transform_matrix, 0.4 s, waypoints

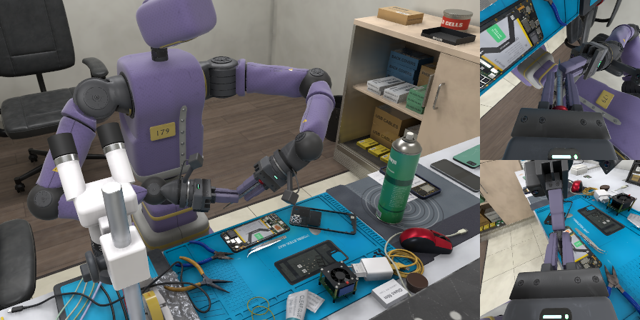R 306 63 99, 40 90 -15, 91 -41 1, 7. L 318 89 109, -31 -70 -65, -25 -60 76, 17. Camera 967 -290 666, -74 41 -53, 49 87 1
right matrix: 0.055 0.914 0.402 0.306 0.138 -0.406 0.904 0.063 0.989 0.006 -0.148 0.099; gripper: 0.007
left matrix: 0.919 -0.250 -0.305 0.318 -0.395 -0.595 -0.700 0.089 -0.007 0.764 -0.646 0.109; gripper: 0.017

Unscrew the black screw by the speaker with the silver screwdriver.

right matrix: 0.055 0.914 0.402 0.306 0.138 -0.406 0.904 0.063 0.989 0.006 -0.149 0.098; gripper: 0.024
left gripper: 0.000
